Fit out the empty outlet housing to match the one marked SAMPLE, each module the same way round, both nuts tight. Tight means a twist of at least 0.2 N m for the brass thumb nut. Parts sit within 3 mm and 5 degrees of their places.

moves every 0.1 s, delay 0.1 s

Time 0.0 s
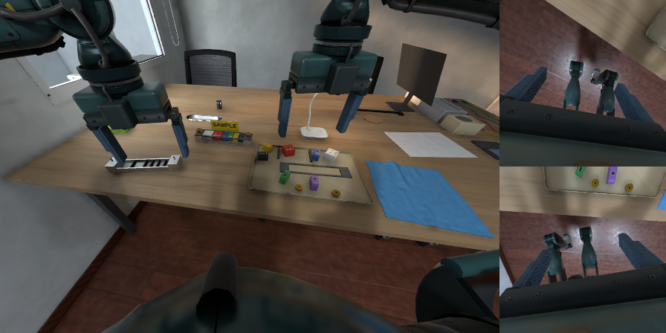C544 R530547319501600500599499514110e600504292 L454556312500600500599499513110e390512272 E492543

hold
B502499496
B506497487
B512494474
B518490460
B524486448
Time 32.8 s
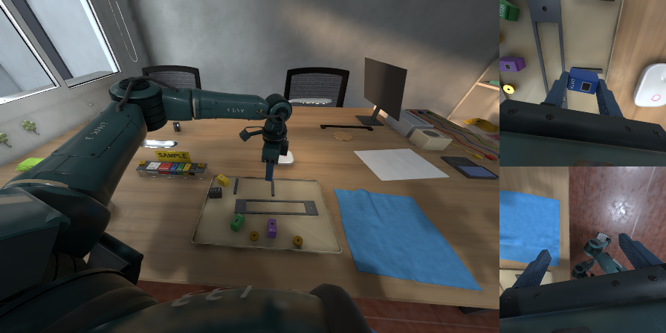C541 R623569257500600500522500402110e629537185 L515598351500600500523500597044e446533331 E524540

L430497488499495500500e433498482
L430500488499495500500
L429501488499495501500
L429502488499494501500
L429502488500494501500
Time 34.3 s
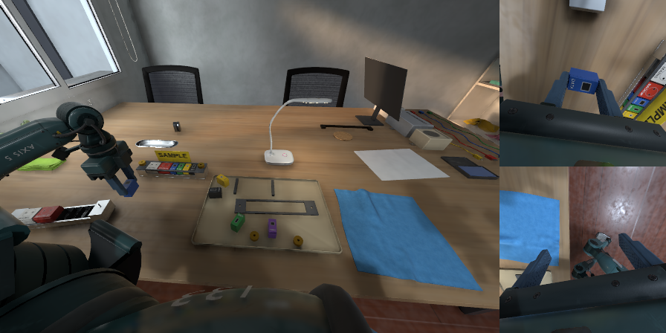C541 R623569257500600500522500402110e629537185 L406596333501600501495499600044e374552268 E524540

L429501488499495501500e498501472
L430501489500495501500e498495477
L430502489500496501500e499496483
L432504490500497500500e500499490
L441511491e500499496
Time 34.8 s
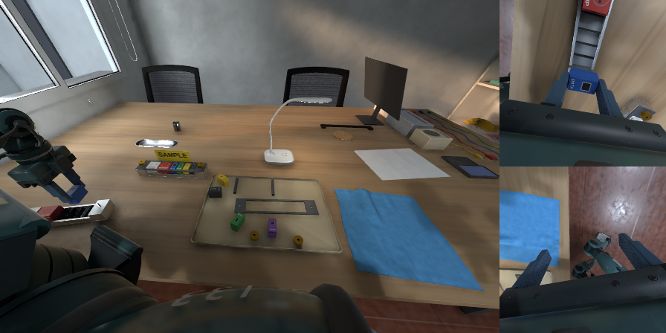C541 R623568257500600500522500402110e629537185 L369596327501600500487500599044e373553254 E524540

L456517493500499501500e500500499
L473518496
L487516499
L496510500
hold
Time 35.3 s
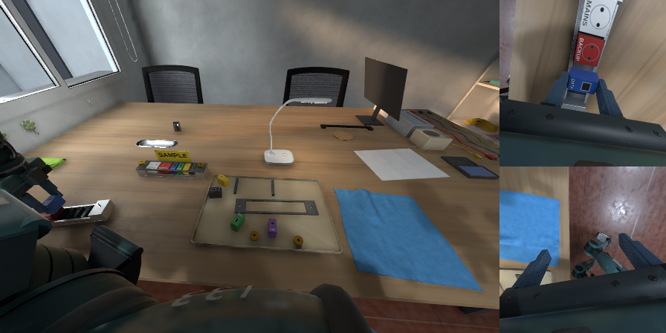C541 R623568257500600500522500402110e629537185 L353604325501600500486500599044e373553253 E524540

hold
hold
L500506500
L501513500
L501515500
L500514500
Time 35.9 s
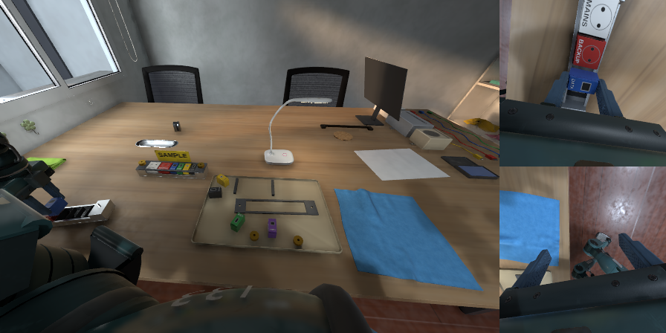C541 R623568257500600500522500402110e629537185 L353607325500600500486500599044e373553252 E524540

L500513500
L500512500e501505500
L500512500
L500511500
L500507500
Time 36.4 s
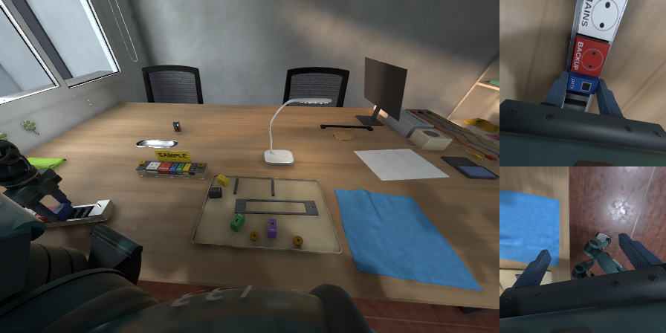C541 R623569257500600500522500402110e629537185 L353614325500600500486500599044e374555253 E524540

hold
L500502500500501500500
hold
hold
L500502500500500500510
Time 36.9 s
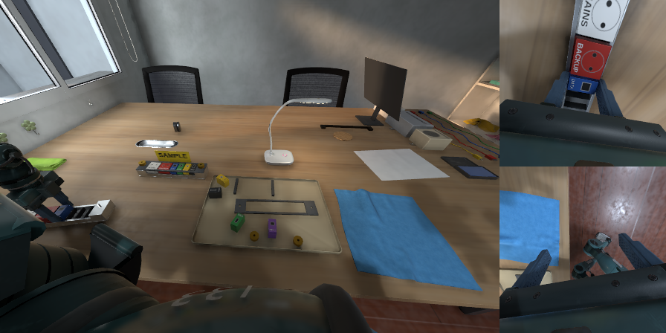C541 R623569257500600500522500402110e629537185 L353616325500600500487500599044e373555253 E524540

hold
hold
hold
L500498500
L500487500
L503474500
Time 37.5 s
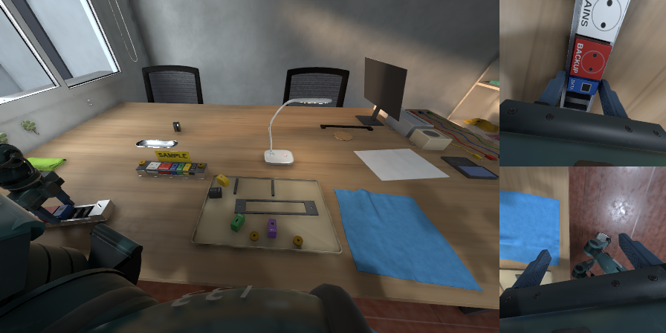C541 R623569257500600500522500402110e629537185 L353616325500600500487500599054e374555252 E524540

L518465499500501500500e500499494
L537465498500503500500
L554475497500506500500
L565488496499509500500e500500493
L571496495499511499500e500502498
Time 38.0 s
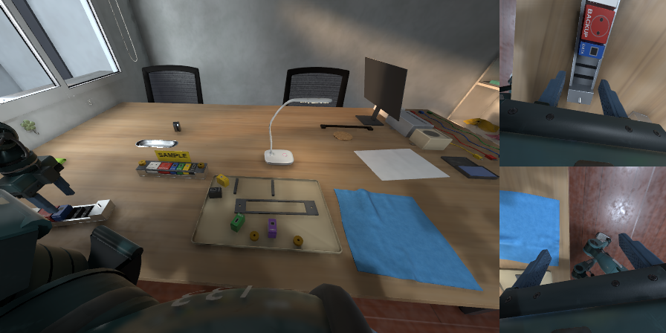C541 R623569257500600500522500402110e629537185 L366601324500600501491499600054e373554249 E524540

L572499495499511499500e500502505
L572500496500511500500e500500514
L572500496500512500500e499498520
L572501496500512499500e499493528
L572500496500512499500e501491538
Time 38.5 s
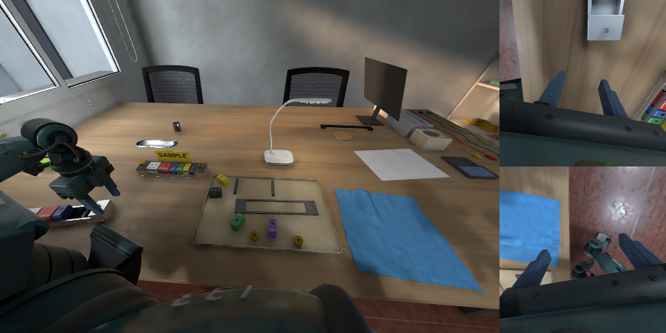C541 R623569257500600500522500402110e629537185 L403600322499600500511500599054e373554253 E524540

L573500496500512499500e505488549
L573500496500512499500e510484558
L573500495499512499500
L573500495500511499500
L573500496500511499500
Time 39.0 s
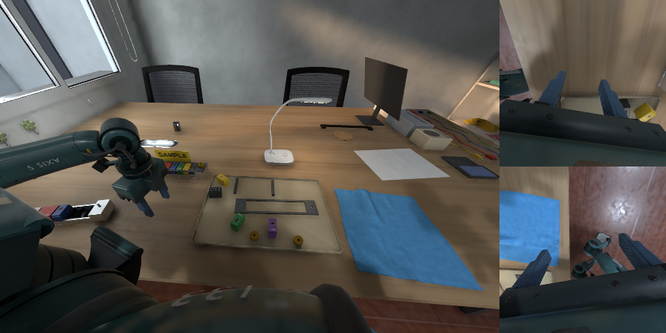C541 R623568257500600500522500402110e629537185 L440599319499600500531500595054e377546279 E524540

L573500496500511500500e549477574
L574501496500510500500e559475570
L571502496500508499500
L562507496500505499500
L550512497500503499500
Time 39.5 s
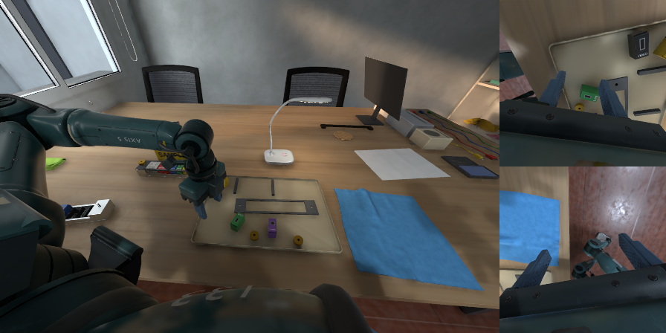C541 R623568257500600500522500402110e629537185 L477600317499600500548500588054e403535315 E524540

L532516498
L516515500
L505510500
hold
hold
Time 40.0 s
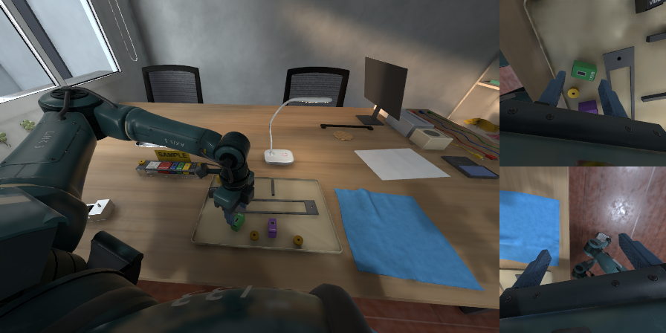C541 R623568257500600500522500402110e629537185 L492606316500600500550500587054e419536325 E524540

hold
L500507501500500500497
L501515502500500500497
L501518502
L500517501500501500500
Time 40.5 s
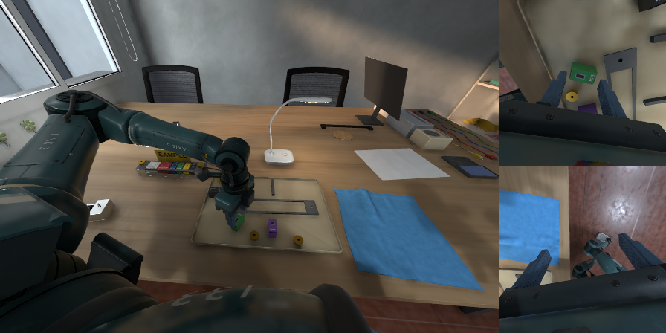C541 R623568257500600500522500402110e629537185 L492610316500600500550500587051e419537325 E524540

L499515500
L500513500500500500460
L500508500500500500460
L500504500500500500460
L500504500500500500490
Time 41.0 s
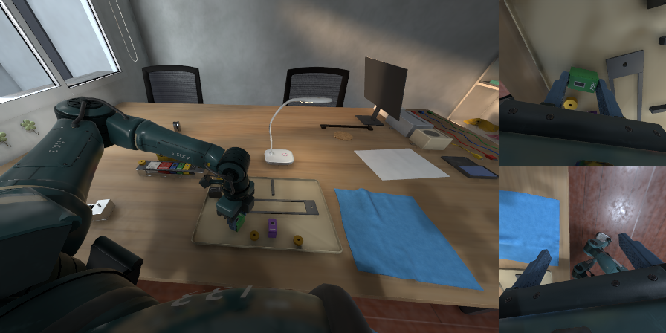C541 R623568257500600500522500402110e629537186 L492615316500600500551500586044e420541326 E524540

L500504500500500500490
L500504500500500500490
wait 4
L500491500e499493499
L498477500500499500500e495487497
L490460500500496500500e484481491
L479453501500490500500e473481485
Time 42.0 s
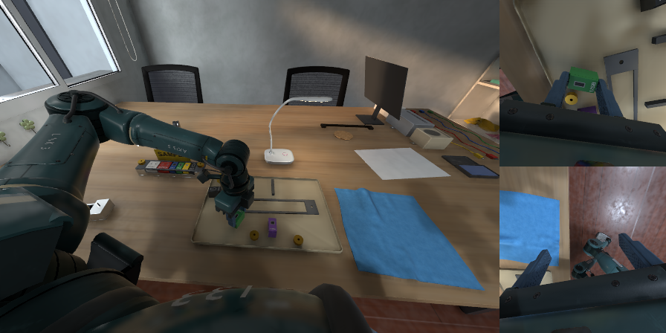C541 R623568257500600500522500402110e629537185 L492609316500600500550500587044e419538325 E524540

L461463502500475500500e454489473
L447480503500460500500
L442493503499451500500
L443496503499447500500
L444499503500446501500
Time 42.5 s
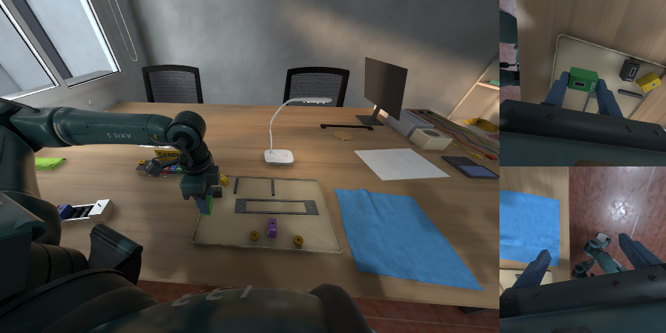C541 R623568257500600500522500402110e629537185 L469596318501600500492500600044e397536310 E524540

L444500503500446501500
L444501504500446501500
L445501504500446501500
L445501503499446501500
L445501503499446501500e486518451
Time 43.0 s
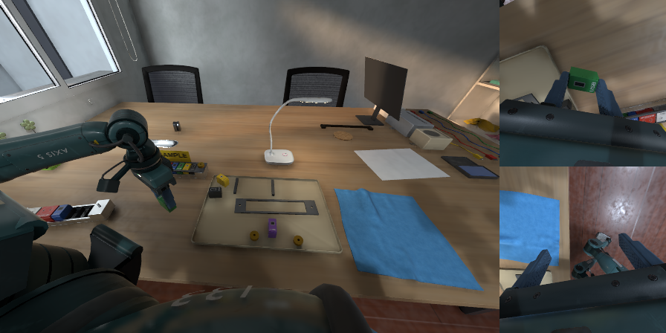C541 R623568257500600500522500402110e629537185 L441595320501600500414500551044e378546282 E524540

L444501503500446501500e491519454
L446501504500448501500e495514462
L445501504500447501500e497512465
L445501503499447501500e498503471
L445501504500446501500e499498476
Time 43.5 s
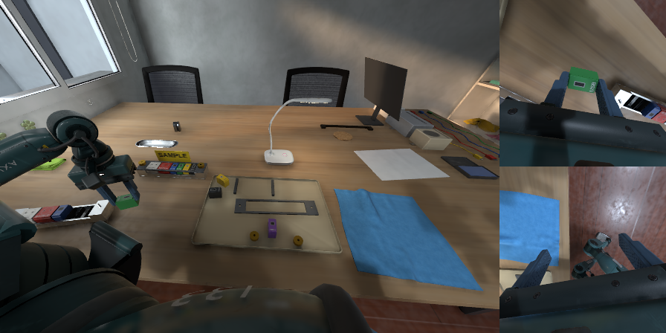C541 R623569257500600500522500402110e629537185 L412596322501600500409501458044e373554260 E524540

L446501504499447501500
L445500504500447501500
L445500504500448501500e499490489
L441501504500452501500e499490493
L439504505500460501500e500497499
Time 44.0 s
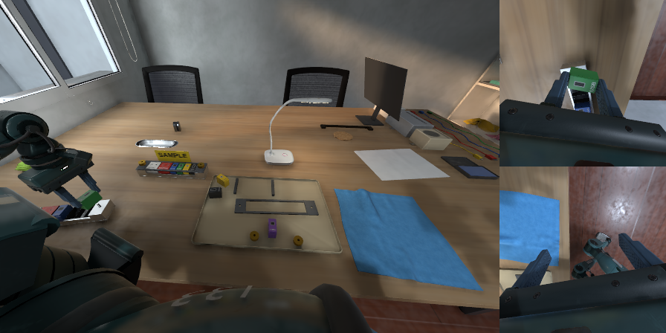C541 R623568257500600500522500402110e629537185 L383596324501600500482500402044e373552250 E524540

L444509504500475500500
L455515503500489500500
L473517502
L488515502
L497509502500501501500
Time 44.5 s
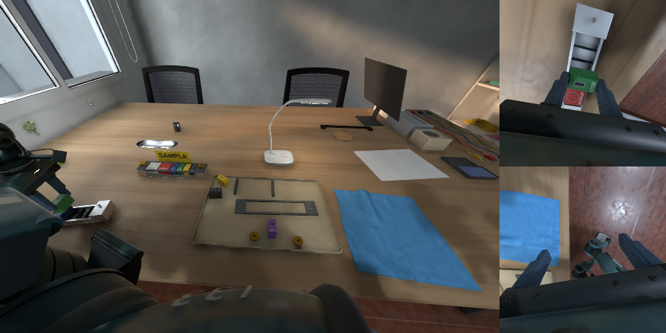C541 R623569257500600500522500402110e629538185 L360603325501600500514500401044e373551251 E524540

hold
hold
hold
L501507500500500500500
L501514500
L500517500e500504501
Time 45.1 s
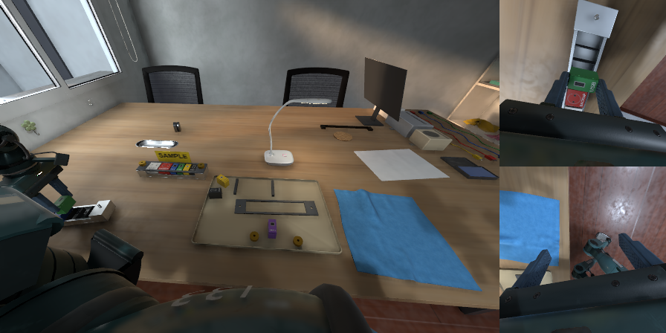C541 R623569257500600500522500402110e629538185 L360605326500600500514500401044e373551252 E524540

L500514500e500504501
L500513500e500503501
L500512500e500501501
L500513500e500502502
L500511500e500502502
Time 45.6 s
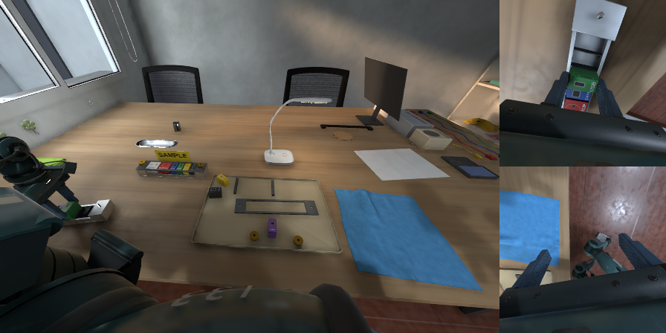C541 R623568257500600500522500402110e629537185 L360612326500600500514500401044e373552252 E524540

L500507500
hold
hold
L500503500499500500510
hold
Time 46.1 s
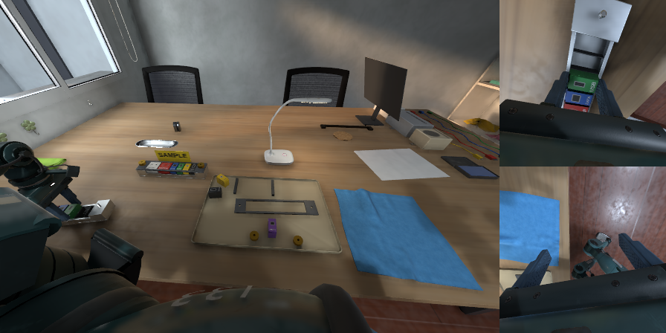C541 R623568257500600500522500402110e629537186 L360615326500600500514500401044e373552252 E524540

hold
hold
L500497500500500500504
L500487500
L503475501
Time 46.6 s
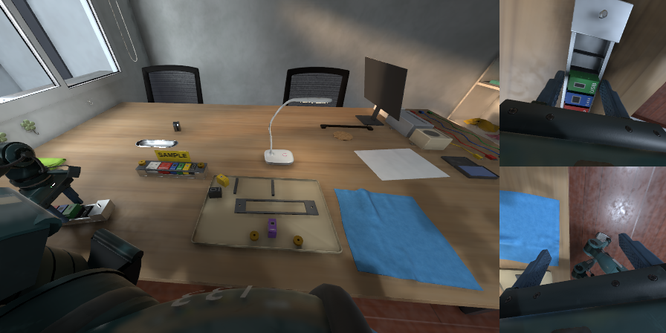C541 R623568257500600500522500402110e629537185 L360615326500600500514500401058e373552252 E524540

L516466505500505500500e500499501
L533465510500512500500
L550476516500525500500
L560489518500537500500
L565497520500544499500e501496526
